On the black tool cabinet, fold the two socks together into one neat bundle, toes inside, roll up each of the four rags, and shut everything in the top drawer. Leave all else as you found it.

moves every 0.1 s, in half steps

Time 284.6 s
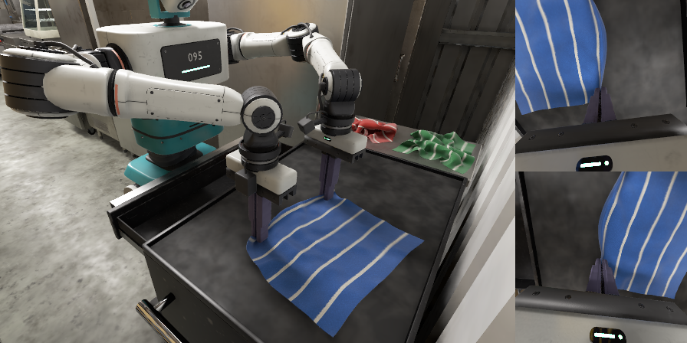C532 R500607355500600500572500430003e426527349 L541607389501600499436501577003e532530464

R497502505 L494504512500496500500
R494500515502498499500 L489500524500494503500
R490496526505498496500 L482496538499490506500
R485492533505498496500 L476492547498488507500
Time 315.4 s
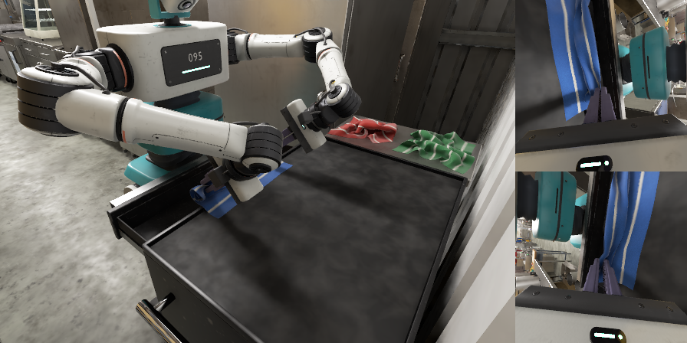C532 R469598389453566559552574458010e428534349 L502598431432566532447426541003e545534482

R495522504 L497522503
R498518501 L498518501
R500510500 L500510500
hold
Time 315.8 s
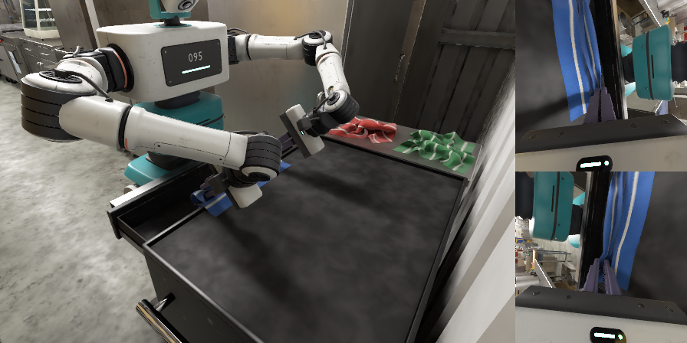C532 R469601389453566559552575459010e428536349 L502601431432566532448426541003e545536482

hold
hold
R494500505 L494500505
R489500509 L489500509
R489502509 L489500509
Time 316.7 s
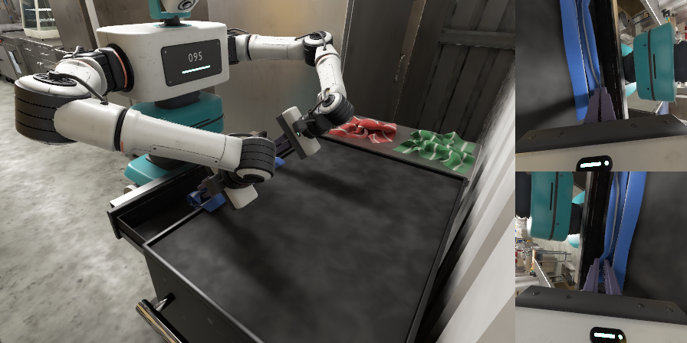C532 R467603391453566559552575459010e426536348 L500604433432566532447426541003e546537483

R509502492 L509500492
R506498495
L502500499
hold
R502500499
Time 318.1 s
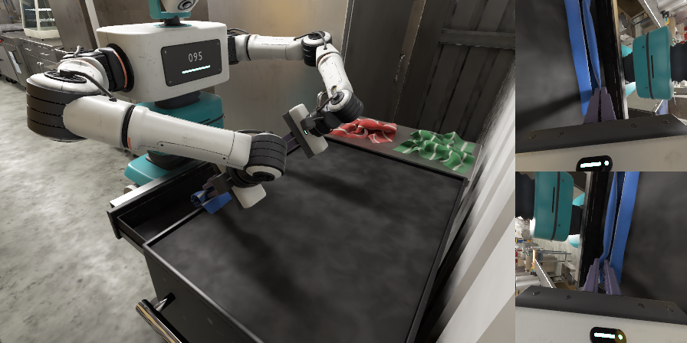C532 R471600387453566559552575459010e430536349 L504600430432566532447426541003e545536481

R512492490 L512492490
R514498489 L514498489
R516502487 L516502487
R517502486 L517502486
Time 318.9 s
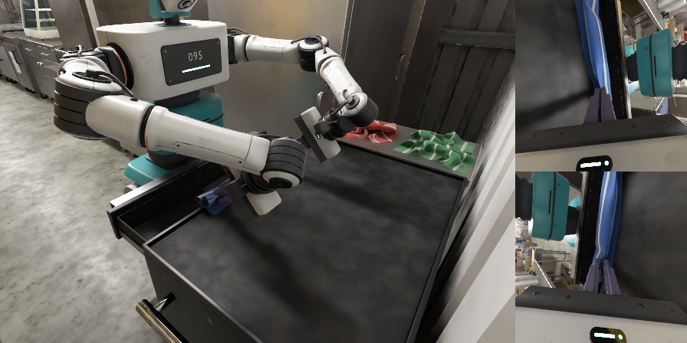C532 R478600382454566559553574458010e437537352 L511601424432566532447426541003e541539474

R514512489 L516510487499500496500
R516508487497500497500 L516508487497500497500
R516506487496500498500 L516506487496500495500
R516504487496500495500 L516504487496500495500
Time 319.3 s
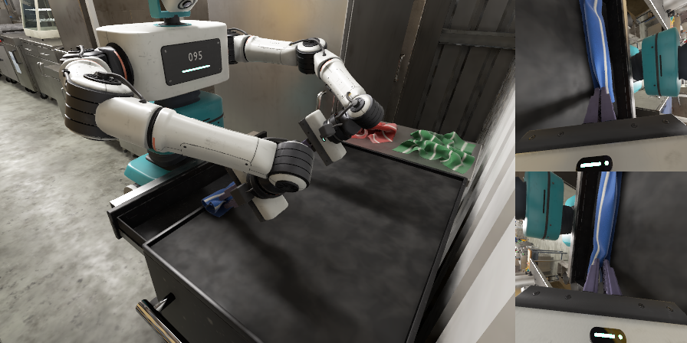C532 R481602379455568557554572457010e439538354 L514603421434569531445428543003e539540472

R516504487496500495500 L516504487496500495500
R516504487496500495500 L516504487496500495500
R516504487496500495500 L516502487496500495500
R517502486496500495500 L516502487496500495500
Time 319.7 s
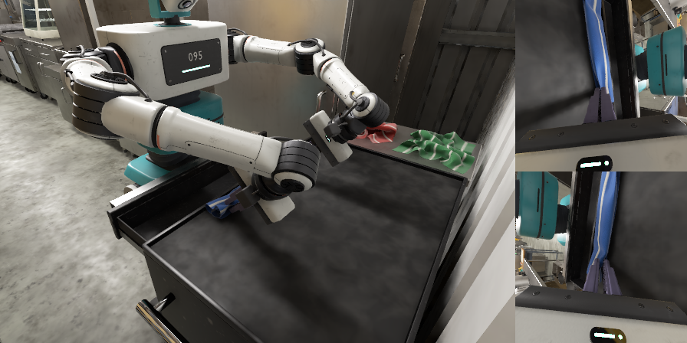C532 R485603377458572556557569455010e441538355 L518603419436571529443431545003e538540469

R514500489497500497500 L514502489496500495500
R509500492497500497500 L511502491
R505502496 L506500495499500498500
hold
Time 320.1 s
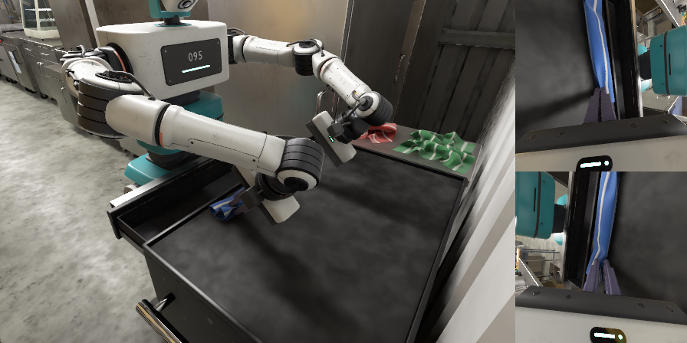C532 R486603375459573555558567454010e443538356 L520604417437573528442433546003e537540468

hold
hold
R505500496499500498500 L505500496499500498500
R509500492497500497500 L509500492497500497500
R514498489496500495500 L512500490496500495500
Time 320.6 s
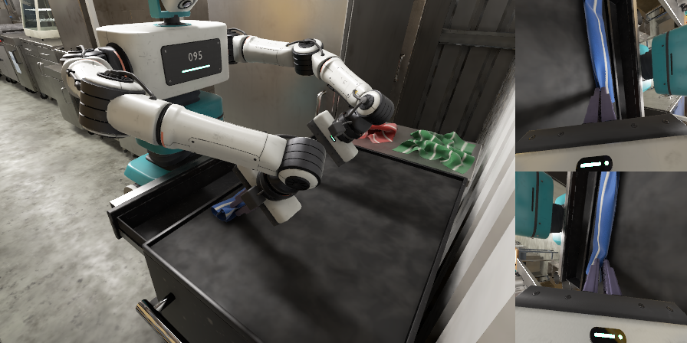C532 R488603374460574554559566453010e443538356 L521603416439574527441434547003e536540467

R516500487495500494504 L514500489495500494505
R514500489495500494500 L514500489494500492500
R511498491495500494510 L512498490494500492512
R511496491494500492505 L511496491495500494500
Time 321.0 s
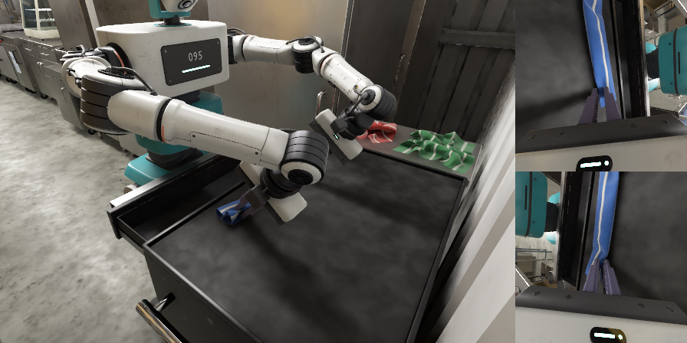C532 R491603372464578551562561451015e444537357 L524603414443579523437440549015e536538467

R509494492494500492513 L509492492495500494508
R509492492494500492500 L509490492494500492500
R509490492494500492505 L511488491492500491500
R512488490491500489500 L512488490491500489500
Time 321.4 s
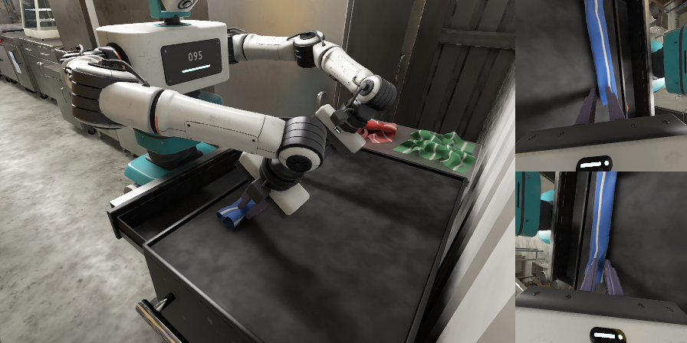C532 R493601370469583547566554448025e442534356 L526601412448583519434446552023e537535469

R514484489490500488511 L514486489490500488504
R511484491489500486500 L509484492489500486500e511462520
R506484495487500484503e467468488 L505482493487500484503
R503480503487500480500 L496480495483500483500
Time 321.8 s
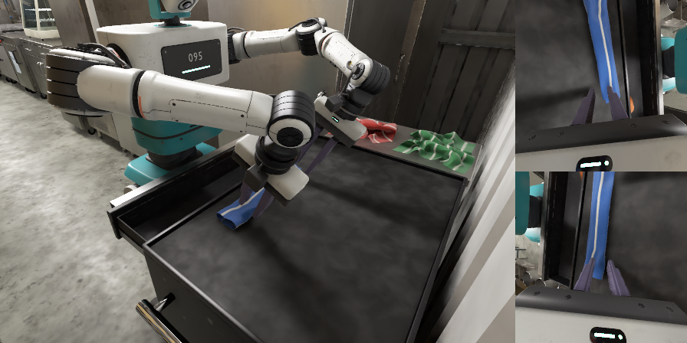C532 R495597368479590538572541444030e437528353 L528597410458590512428459557030e539527474

R499480511484502477500 L486480496481500479500
R495484517483502475500 L480482498480500478500
R492488519484500477505 L476488499481498479506
R489492522487500480500 L474494503481498482500
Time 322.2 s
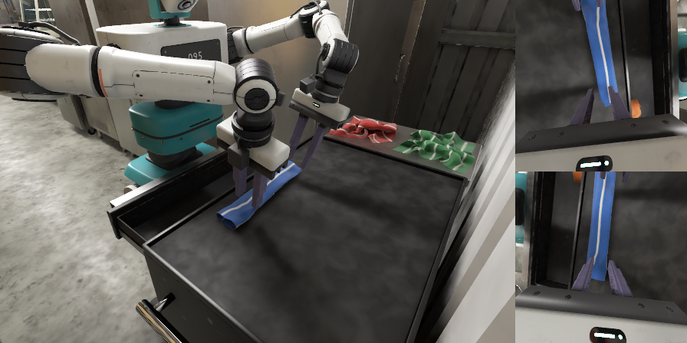C532 R494594372496596526577520439035e423522349 L523594410474596497423481561036e542517484

R486498524488500482503 L473498508485500484500
R479502528488500482500 L469502512485500484500
R474504528488500482500 L466504515486500486504
R477504526492500486500 L468504518488500489500
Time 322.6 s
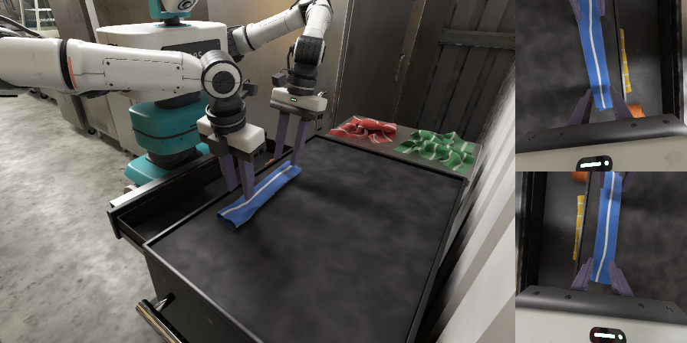C532 R489594378510598517578502438038e411520347 L516595412486598486421497562040e543510492

R482504522494500489500 L476504514491502492500
L488502507
R497500503502500499503 L497500503500500500500
L500500500
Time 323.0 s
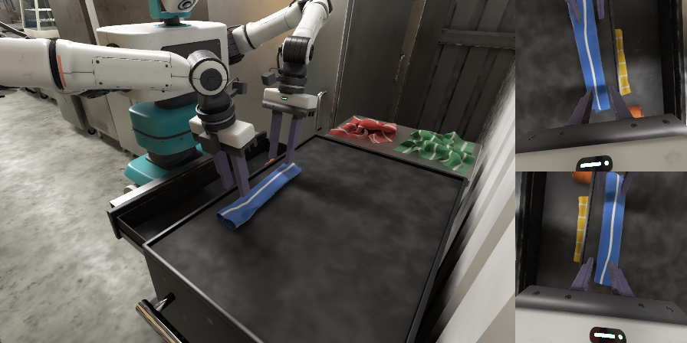C532 R487595380514598516578499438038e407520347 L514595414488598483422501562040e543508494

L500500500500500500500
hold
hold
hold
R498506501 L498506501
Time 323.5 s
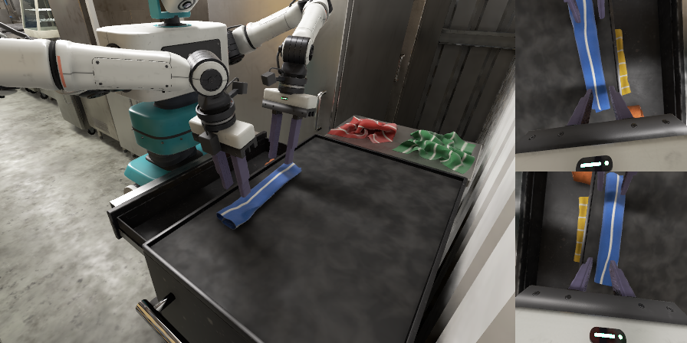C532 R487595380514598516578499438041e407520347 L514595414488598483422501562040e543508495

R497514500497498500500 L496512501499498498500
R497520500e500500500 L496520501499496498500e496496495
R499522498499498498500e499502498 L494524502
R499524498e497506497 L494524502499498498500
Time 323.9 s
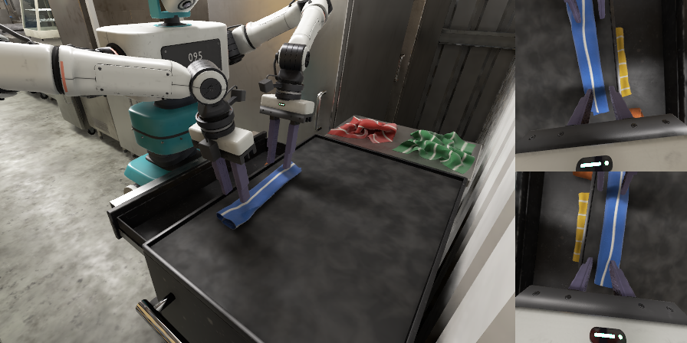C532 R487599380514598515579498439041e407520346 L513600414489598482421502561040e542508494

R499526498 L498524501499496498500
R500524500499498498500 L500524500
R500524500 L500526500
R500522500 L498522501
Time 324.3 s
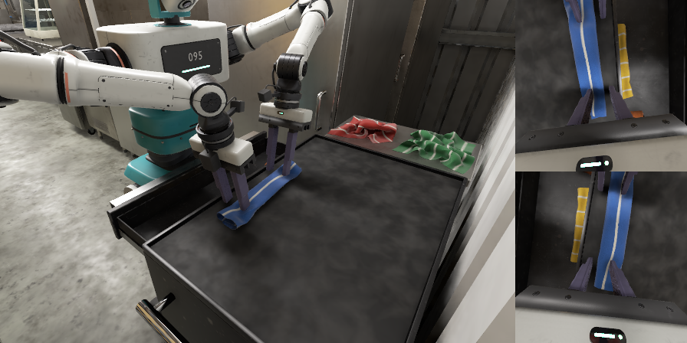C532 R487605380515598514580497440041e407523346 L513605414490598482420503559040e543509492

R498516501 L500516500
R498508501500502500497
hold
hold
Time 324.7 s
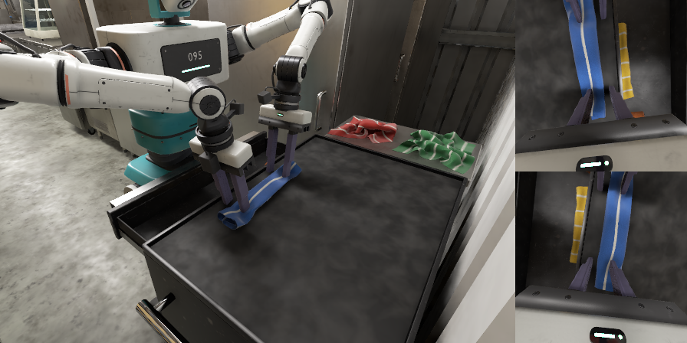C532 R487605380516598514579496439038e407523346 L513606414491598481420504559040e543510492

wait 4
R497504500
hold
L498506501
R502502499501500502494 L500504500501500502492
R502502496 L504504499
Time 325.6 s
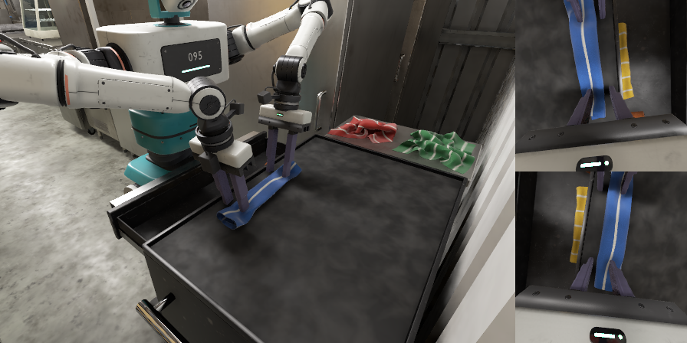C532 R487605380516598514579496439038e407523346 L513606414491598481420504559040e543510492

R503504495501500502487 L506506498501500502485
R506504495 L505506496
R506502495501500502492 L506506495501500502492
R508502494 L508504494
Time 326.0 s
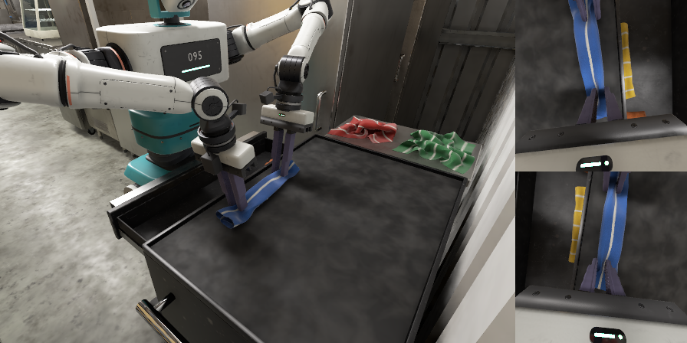C532 R488605379515598514579497439017e408523346 L514605413490598481420504559017e543510492

R508504494500500500493 L507504497502500499493
R506504495 L507506497
R507502492500500500495 L509506495500500500493
R507504492500500500495 L509506495501500502493
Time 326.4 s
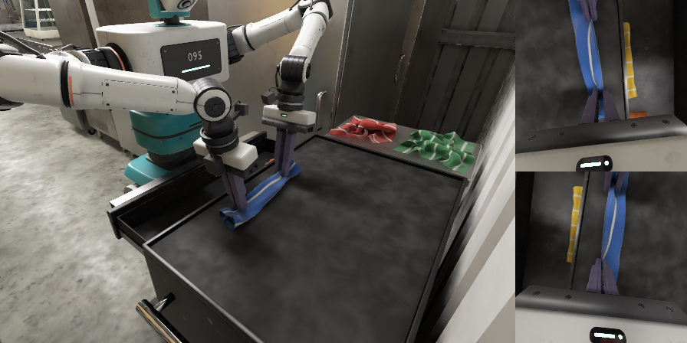C532 R489605378515598514579496439003e409524346 L515605412491598481420504559010e543511491

R506504495500500500495 L509508498501500502495
L504506499500500500495
L503506500502500499495
hold
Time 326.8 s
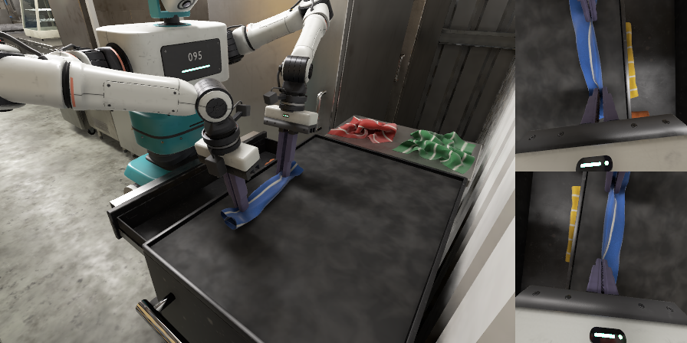C532 R490605378516598515579496439002e410524346 L516605412491598481420504560008e543511491

hold
hold
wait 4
R496494501501500504500 L500496503503500503500
R491486505502502506500 L496488508504502505500
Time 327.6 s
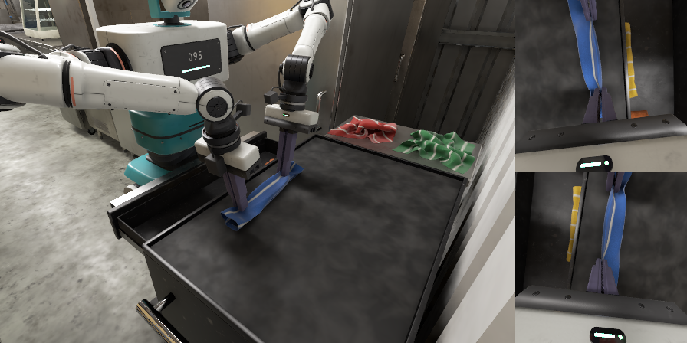C532 R490605378514598515579498439002e410523346 L516605412490598482420503560005e543511491

R486478511504502505500 L490480510504504505500
R478472518504502505500 L483474514503504503500
R475474520 L477474519503502503500
R473478521501500502500 L473478521503502503490
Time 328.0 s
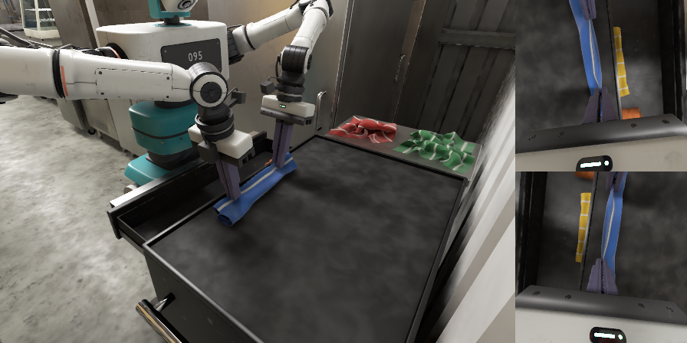C532 R485599382512598517578501438002e407521346 L512599416486598484421499562005e543510493

R475484520503500503500 L477484519
R481490515 L480490516501500502500
R491496508 L489496509
R497500503
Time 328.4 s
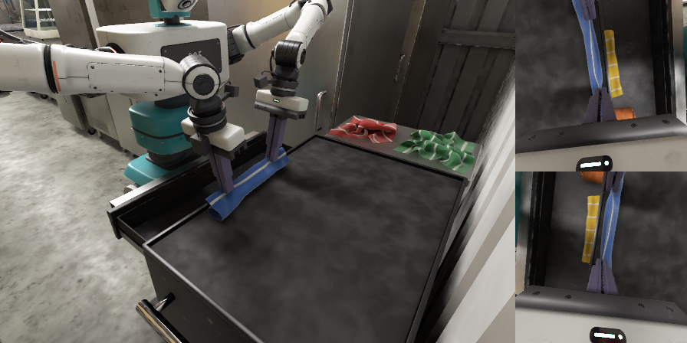C532 R481597384511598517578502438002e404521346 L508597418486598485422498562004e543508495

hold
hold
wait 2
R491496508 L489496509
R480492516 L478492518501500502500
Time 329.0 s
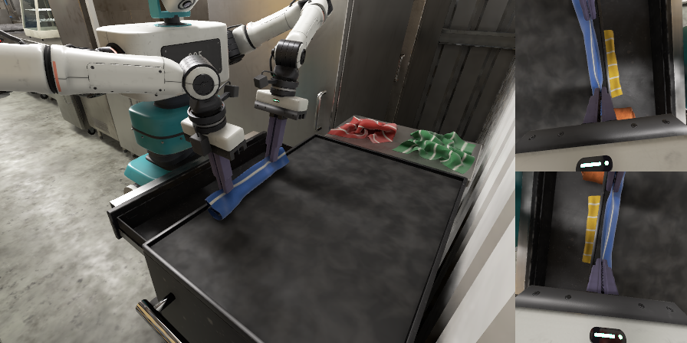C532 R481597385511598518578503438002e404521346 L507597419485598485421498562004e543507496

R468492523501500502500 L468492523
R460496527503500503500 L460496527503500503500
R457504529503500503500e476498502 L459506528e493486503
R457514529503500503500 L457514529503500503500
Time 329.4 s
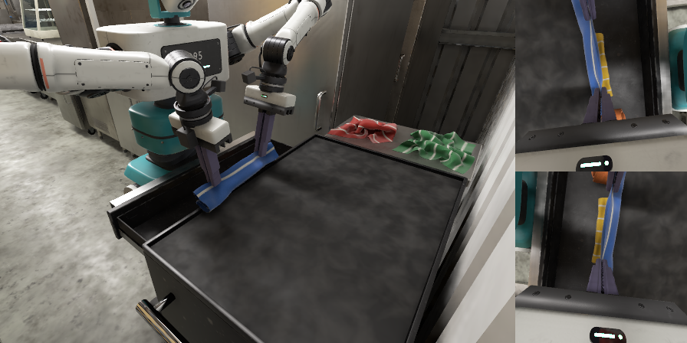C532 R472596390510598518578504438002e399521346 L499597425484598486421496562004e542505497

R460526524503500503500 L459526525503500503500
R465538518503500503500 L467538519503500503500
R474548513503500503500 L474548513
R481554508 L481554508501500502500
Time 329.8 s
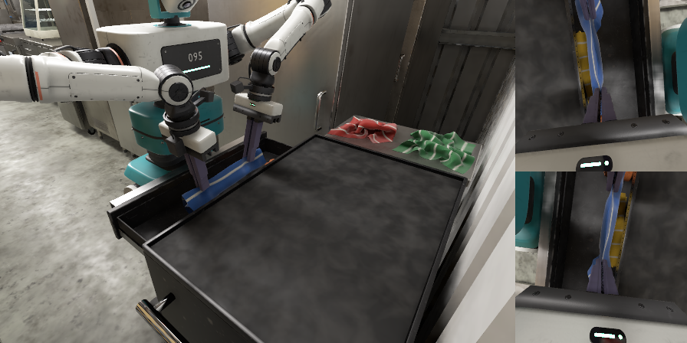C532 R465604395508598520578507438002e395524345 L492604429482598488422494562004e541506494

R482554507501500502500 L482554507501500502500
R485552507e499516496 L485552507501500502500
R486546508e503512497 L488546507
R488540510 L488540510
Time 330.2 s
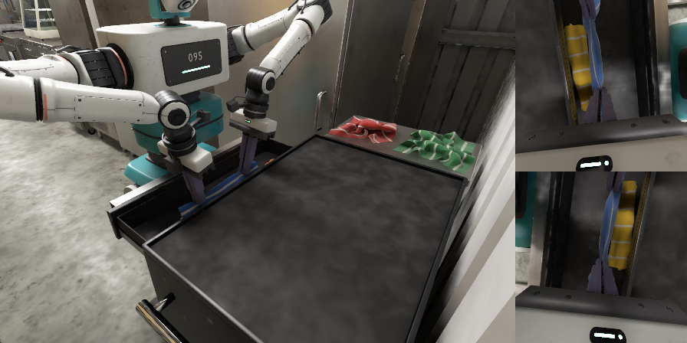C532 R461616396507598520578508438002e395528345 L488616430482598489422492562004e541510488

R488534510 L486534511
R486530511 L486530511e493504482
R484528513 L484528513
R481526515 L483526514
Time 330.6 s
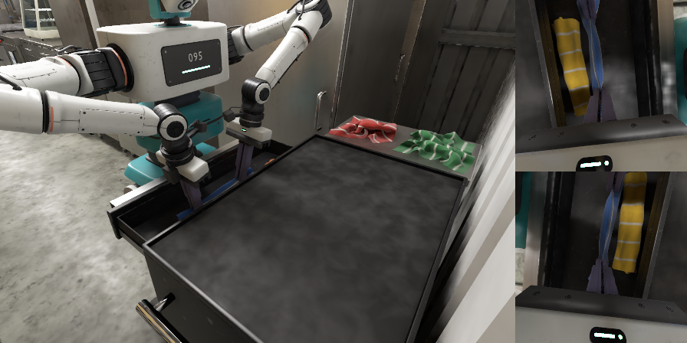C532 R458623399507598520578507438002e396532344 L485623433482598488422492562004e540512483

R480524516 L480524516
R480522516 L478522518
R481522515 L480522516
R480522516 L483522517
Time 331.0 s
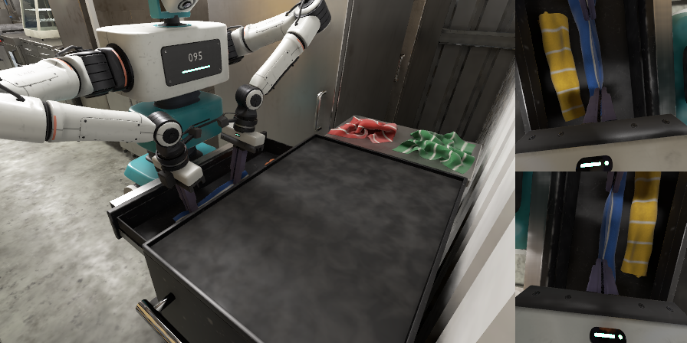C532 R454628402507598520578507438002e395535344 L481628437482598488422493562004e539514479

R483520511e492522499 L486518511
R491514508e492524499 L491514508
R495508504e497512500 L495510504
hold
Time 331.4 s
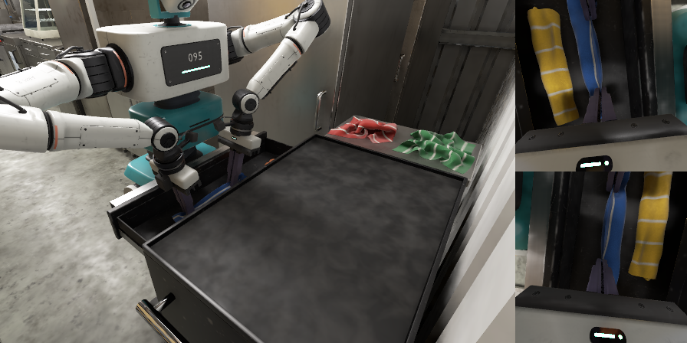C532 R451631404507598520578507438002e394538344 L478631438482598488422493562004e538516477

hold
hold
R503500497 L502500499
R508500494 L506500495499500498500
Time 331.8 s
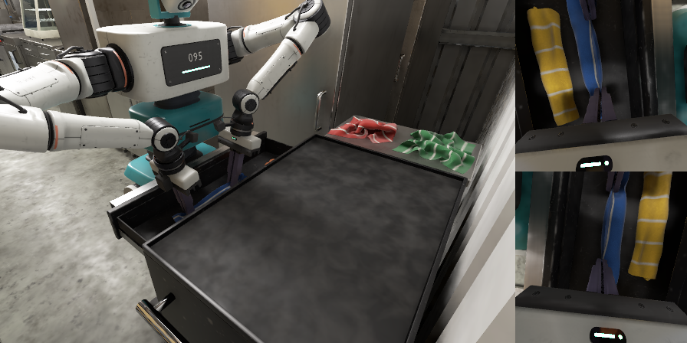C532 R452631404507598520578507438002e394538344 L479631438482598488422493562004e538516477

R509500492499500498500 L511500494
R509500492497500497500 L512500493497500497500
R509500492497500497500 L509500492
R508500491 L509500492499500498500
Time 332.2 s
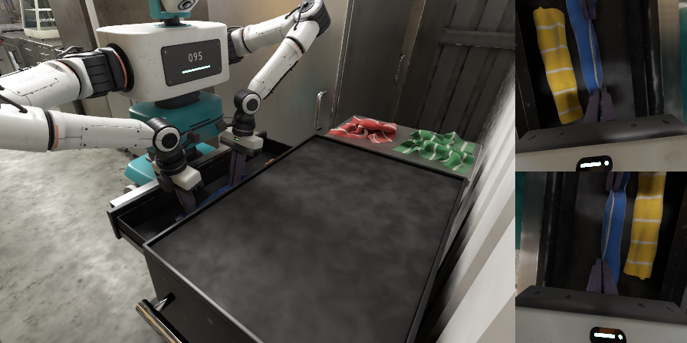C532 R454631402509598519578505438002e395538344 L481631437483598487422495562004e538516477

R509500492499500498500 L511500491497500497500
R511500491497500497500 L509502492
R509502492497500497500 L509502492499500498500
R509502492 L509500492499500498500e496494498
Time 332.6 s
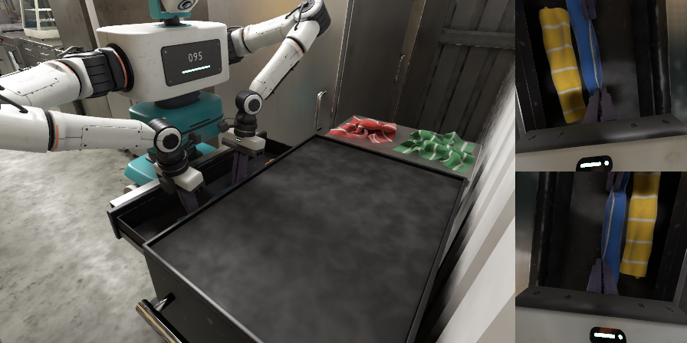C532 R456631401511598518578503438002e395538344 L483632435485598485422497562004e538515478

R509500492499500498500 L509500492497500497500
R509500492497500497500 L509500492
R509500492 L509500492497500497500
R509500492497500497500 L509500492
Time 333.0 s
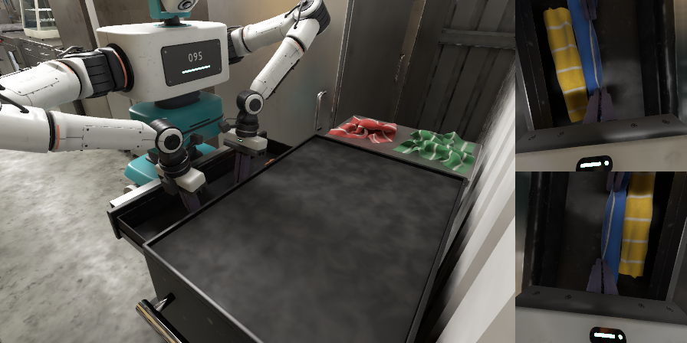C532 R458631399512598517579501438002e395538344 L485631433487598484422500562004e538514478

R511500491 L509500492499500498500
R509500492497500497500 L509500492499500498500
R509500492 L509500492497500497500
R509500492499500498500 L511500491
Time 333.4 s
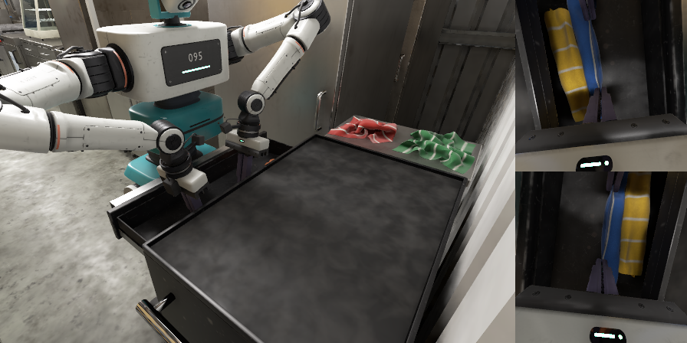C532 R460631397514598515579498438002e396538344 L487631431488598482422502562004e538514478

R509500492499500498500 L509500492497500497500
R509500492497500497500 L509502492
R509500492 L511500494499500498500
R509500492499500498500 L509500492499500498500
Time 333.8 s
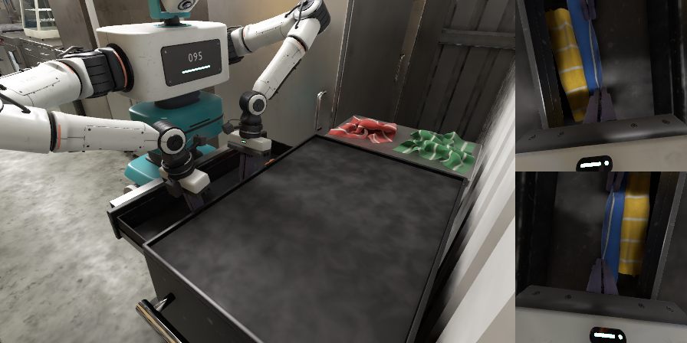C532 R462631396516598514579496438002e396538344 L489631430490598481422504562004e538514478

R509500492497500497500 L509500492497500497500
R508500491 L509500492e505508503
R508500491499500498500 L509500492499498498500e512516508
R509500492499500498500 L509500492497498497500e511516507
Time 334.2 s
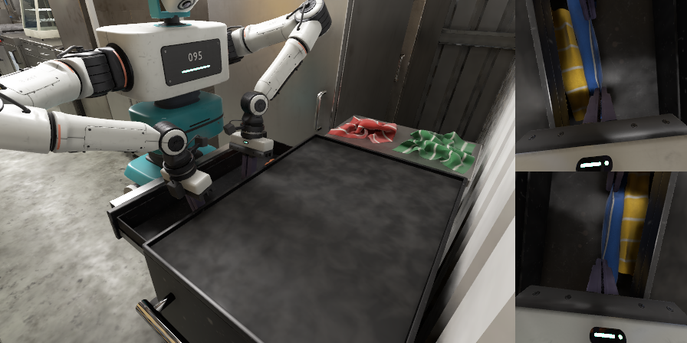C532 R464631394517598513578494438002e396538344 L491632428492598480421506562004e539516479

R509500492497500497500 L511500491e507510505
R509500492 L509500492499500498500
R509500492497502497500 L509500492499500498500
R509500492 L509500492497500497500
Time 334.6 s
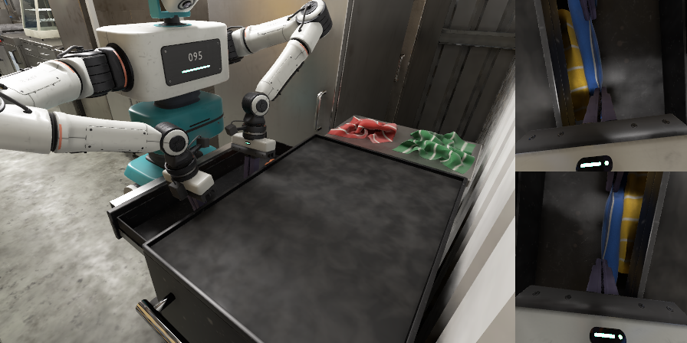C532 R466631392519598511578492438002e397538344 L493631427493597479422508562004e540517480

R509498492499500498500 L509500492
R509498492 L509500492497500497500
R506500495499500498500 L507500497
hold
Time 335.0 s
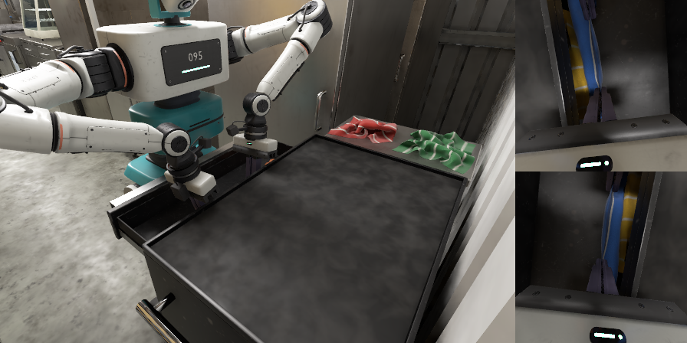C532 R468631391520597510578490438002e397538344 L495631425495597477422510561004e540517480

L500500500
hold
R500500500500500500512 L500500500502500499511
R495500504 L495500504501500502500
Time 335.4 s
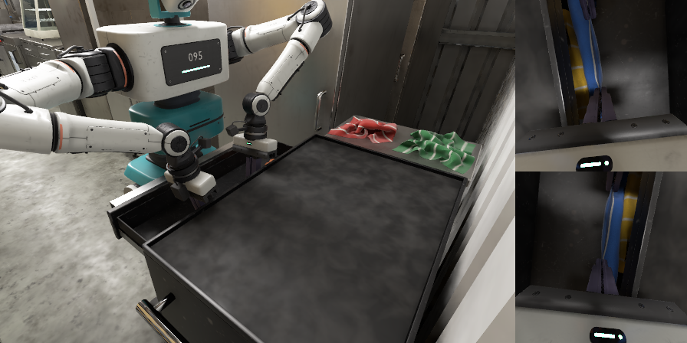C532 R468631391520597510578490438002e397538344 L495631425495597478422510561004e540517480

R489500509501500502539 L489500509501500502537
R484498513501500504500 L484498513503500503500
R481494515501500504540 L481494515504500505528
R484482513503500503521e493484501 L484482513504500505500
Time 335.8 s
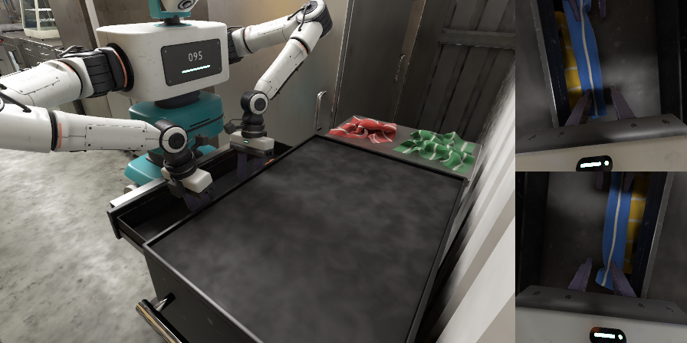C532 R464630394518598511578493438044e397538344 L492630428492598480421506562044e540517480

R489468509505500503500 L489468509503500503500
R492450506504500505500 L491450505503500503500e495464519
R494436505504500505500 L494436505504500505500e494456528
R498430501 L498430501
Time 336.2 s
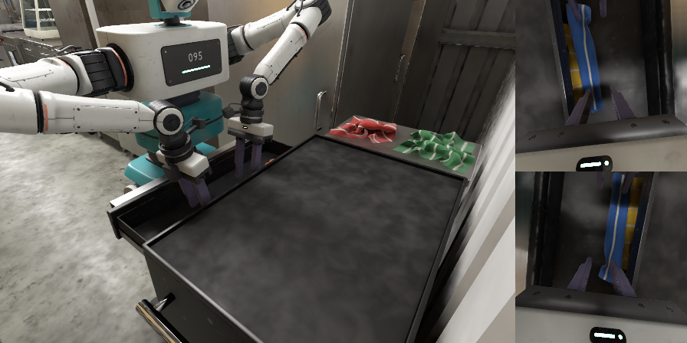C532 R463620395516598514578496438044e393533344 L490620429490598481421504562044e540510485

R503432500503500503500 L502432499503500503500
R506434498 L505434496504500505500
R509434492503498503500 L509434492
R511442491504498505500 L509442492503500503500
